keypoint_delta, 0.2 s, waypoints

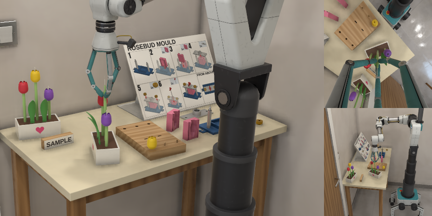R -159 571 1613, -1 100 0, -61 0 -79, 5, tips 0 -10 199, 6 3 199, -9 4 199. Camera 785, 1 36 93, 100 -4 0

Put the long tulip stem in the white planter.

R502515500496500497502500504t500508497i490495496m511492495
